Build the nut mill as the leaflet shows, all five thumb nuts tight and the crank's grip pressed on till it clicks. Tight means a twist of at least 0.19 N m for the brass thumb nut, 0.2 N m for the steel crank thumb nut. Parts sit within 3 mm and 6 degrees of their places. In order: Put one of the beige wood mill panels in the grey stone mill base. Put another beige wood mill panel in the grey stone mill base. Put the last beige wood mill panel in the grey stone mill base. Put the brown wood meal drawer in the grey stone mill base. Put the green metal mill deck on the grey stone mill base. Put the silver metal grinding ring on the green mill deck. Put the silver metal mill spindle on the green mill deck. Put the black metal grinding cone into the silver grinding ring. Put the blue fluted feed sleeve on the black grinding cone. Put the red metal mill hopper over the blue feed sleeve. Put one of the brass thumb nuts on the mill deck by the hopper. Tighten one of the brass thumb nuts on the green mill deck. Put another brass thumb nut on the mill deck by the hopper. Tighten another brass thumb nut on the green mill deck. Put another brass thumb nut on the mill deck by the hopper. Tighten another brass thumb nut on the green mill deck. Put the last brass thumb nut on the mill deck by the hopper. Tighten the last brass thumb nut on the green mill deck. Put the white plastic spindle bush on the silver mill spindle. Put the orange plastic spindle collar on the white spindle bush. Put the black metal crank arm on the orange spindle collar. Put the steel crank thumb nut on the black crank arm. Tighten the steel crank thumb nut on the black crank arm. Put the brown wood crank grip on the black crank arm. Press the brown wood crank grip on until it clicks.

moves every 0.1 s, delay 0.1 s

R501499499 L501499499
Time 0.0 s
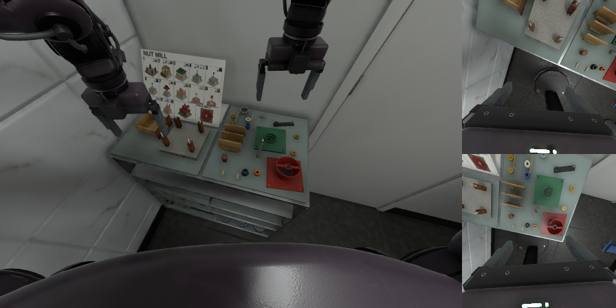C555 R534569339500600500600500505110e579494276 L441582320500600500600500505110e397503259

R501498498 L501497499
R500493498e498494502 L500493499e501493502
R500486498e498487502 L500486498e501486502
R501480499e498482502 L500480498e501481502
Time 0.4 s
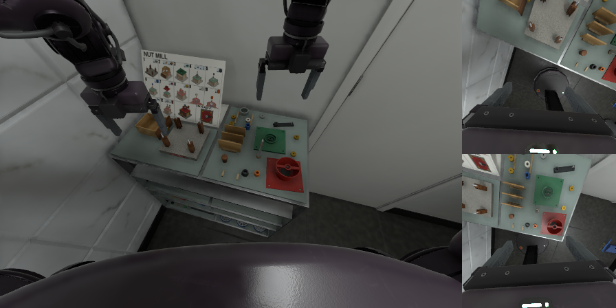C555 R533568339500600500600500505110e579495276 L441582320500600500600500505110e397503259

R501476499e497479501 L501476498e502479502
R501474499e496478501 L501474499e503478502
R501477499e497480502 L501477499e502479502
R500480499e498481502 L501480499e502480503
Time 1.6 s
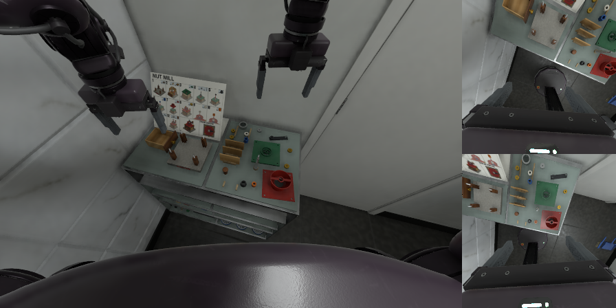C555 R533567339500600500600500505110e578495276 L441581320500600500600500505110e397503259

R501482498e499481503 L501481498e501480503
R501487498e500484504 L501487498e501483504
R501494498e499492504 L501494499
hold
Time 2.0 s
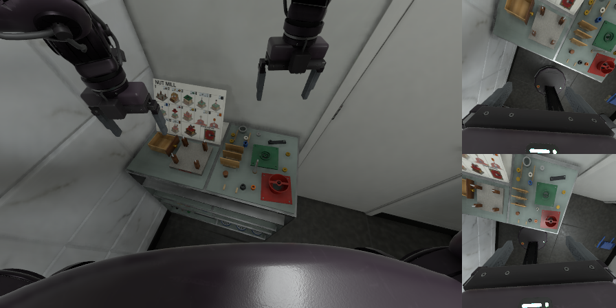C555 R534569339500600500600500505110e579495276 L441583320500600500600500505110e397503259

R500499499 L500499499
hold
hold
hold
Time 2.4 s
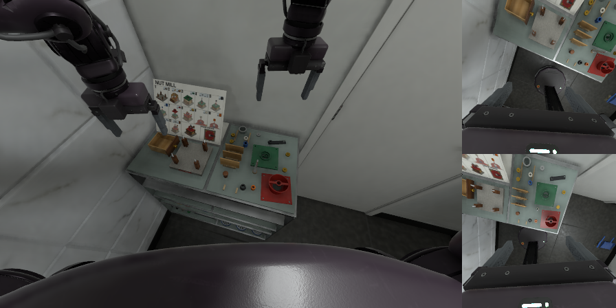C555 R534569339500600500600500505110e579494276 L441583320500600500600500505110e397503259

B501501505
B504503516
B507505529
B510506541
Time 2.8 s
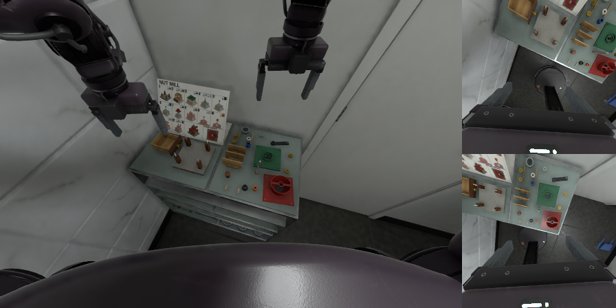C555 R533569339500600500600500505110e579494276 L441582320500600500600500505110e396503261

B513508551
B515511561
B516512568
B517513573
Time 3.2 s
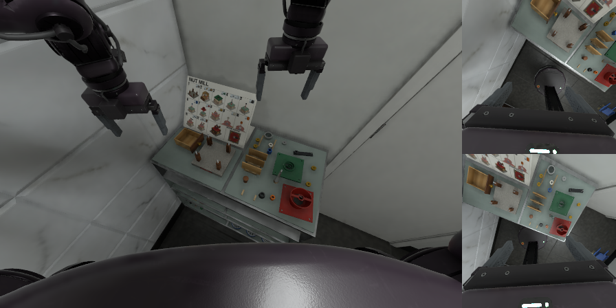C555 R533569339500600500600500505110e580494273 L441583320500600500600500505110e398503261

B518513575
B518513574
B517512572
B516512568
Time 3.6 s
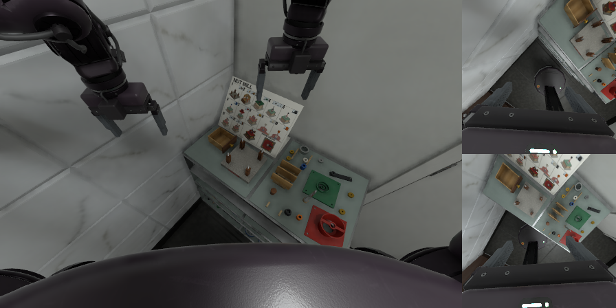C555 R534569339500600500600500505110e581494273 L441583319500600500600500505110e399503261

B515511561
B513509553
B510507542
B507505530
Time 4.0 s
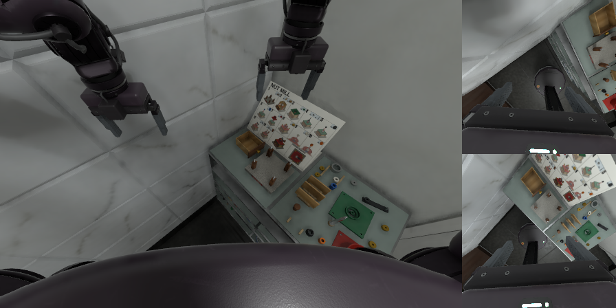C555 R534569339500600500600500505110e581494274 L441583319500600500600500505110e398503260

B504503517
hold
hold
hold
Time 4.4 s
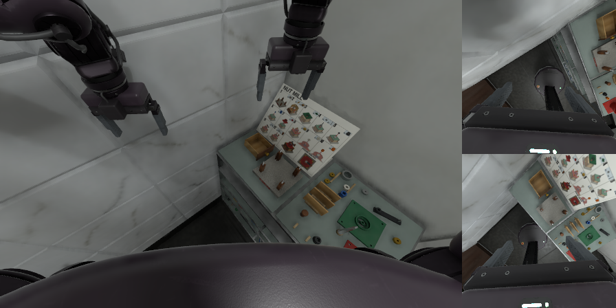C555 R534569339500600500600500505110e580494276 L442582319500600500600500505110e397503259

hold
hold
hold
hold
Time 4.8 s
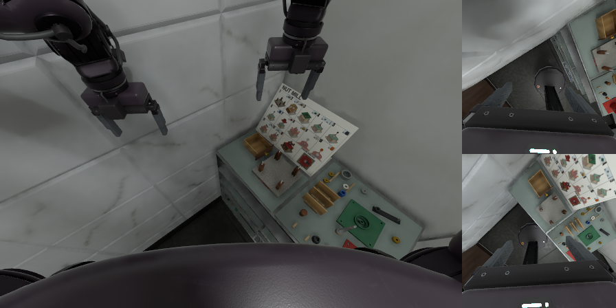C555 R533569339500600500600500505110e579494276 L441582320500600500600500505110e397503259

hold
hold
R506510495500499500460
R511521492500497500460
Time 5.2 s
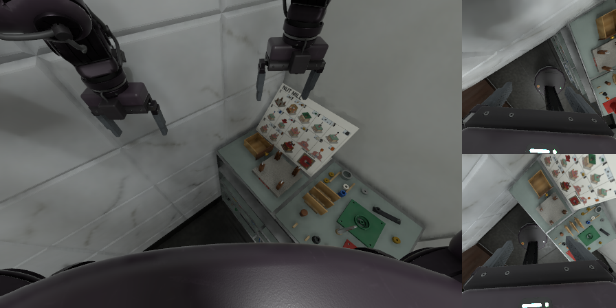C555 R534569339500600500600500505110e579494276 L441582320500600500600500505110e397503259

R521532488500494500460
R529540484500492500500
R532545481500491501460
R532546480501491501460e536526499
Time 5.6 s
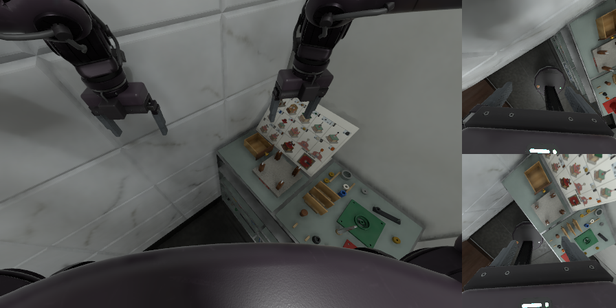C555 R543585333500600499599500514085e590499276 L441582320500600500600500505110e397503259

R531548480501491500460e535530500
R530548481500491500460e532534500
R529548481500491500471e529535498
R529548481500491500500e529539496
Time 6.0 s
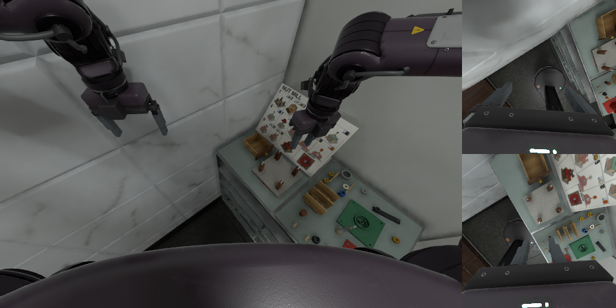C555 R557606326499600500596501528031e606512275 L441582320500600500600500505110e396503259

R528548482500492500500e528542494
R529549482500492499500e524542492
R528549482501491499500e522545488
R527549482501492500500e521547483
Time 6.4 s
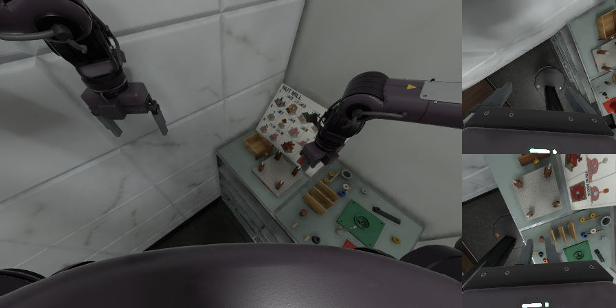C555 R569628318500600500591500541024e618531271 L441582320500600500600500505110e396503259

R528548482500492500500e517542480
R528548482500492500500e513534479
R527548483501492500500e509527481
R526546484501492500500e506520484 Le502500502
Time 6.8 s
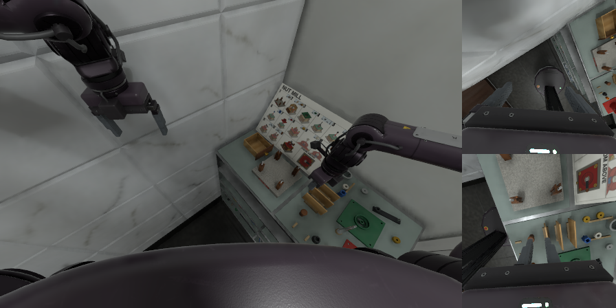C555 R581650311499600500586501552024e626549262 L441582320500600500600500505110e396503259

R522540485500493500500e503513489
R518532487500495499500e501509494
R512522492501496499500e501506497
R507513495501497500500e499506498
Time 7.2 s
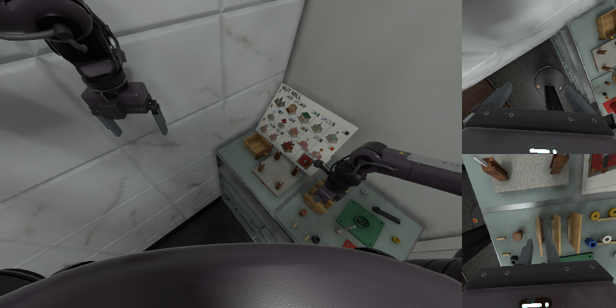C555 R591667305500600500580500560024e628556257 L441582320500600500600500505110e396503259

R503505497e500503499
R500501498
hold
hold
hold
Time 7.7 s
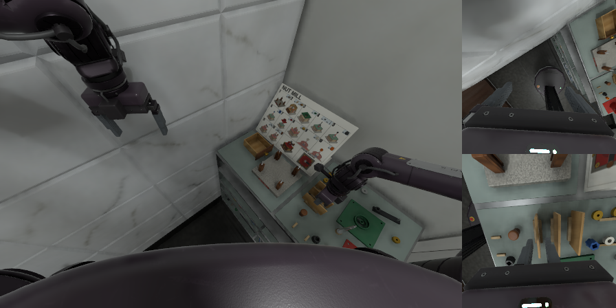C555 R592669305500600500579500561024e629557255 L441582320500600500600500505110e396503259

hold
R498498498
hold
R499499498
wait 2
R498509499
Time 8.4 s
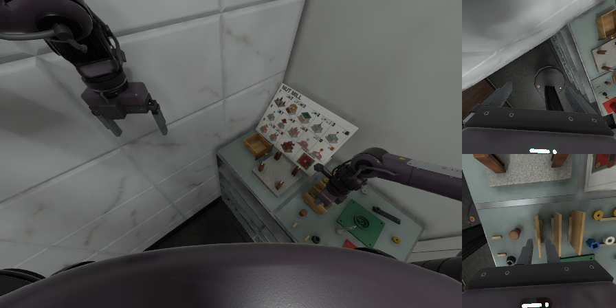C555 R592669304500600500579500561024e629557255 L441582320500600500600500505110e396503259

R497518499
R498524500
R499525500
R500520499
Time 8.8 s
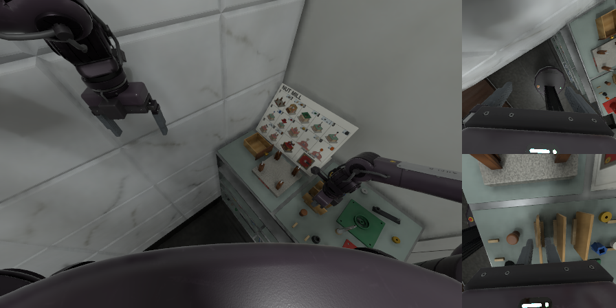C555 R592676304500600500579500561024e627559259 L441582320500600500600500505110e396503260

R500513498
R499506498
hold
hold
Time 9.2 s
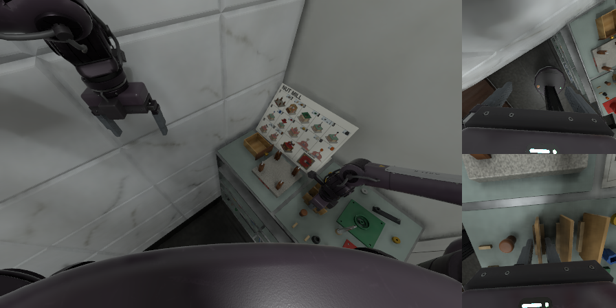C555 R592683304500600500579500561024e626561262 L441582320500600500600500505110e396503259

R499499500500500500476
hold
L499500499
hold
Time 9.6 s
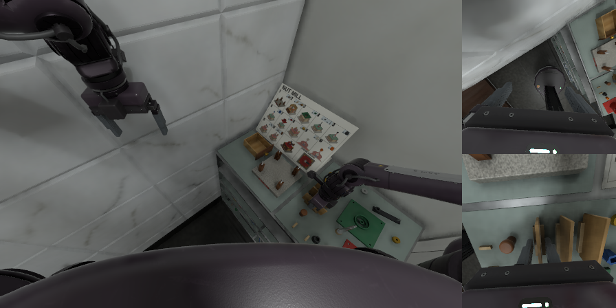C555 R591683304500600500579500561024e626561263 L441582320500600500600500505110e396503259

hold
hold
hold
hold
R499486499
